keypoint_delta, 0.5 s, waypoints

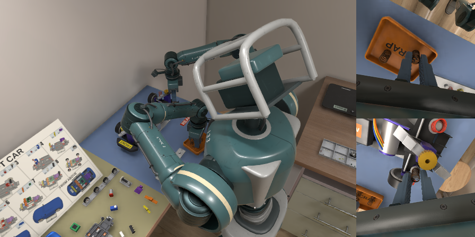R -53 829 995, 1 100 0, -4 0 100, 19. L 51 900 756, 0 100 0, -37 0 -93, 15. Base. Camera 938, -3 70 71, 100 4 0

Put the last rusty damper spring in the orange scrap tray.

R500500500498499518499499480 L500508500496501490503501509
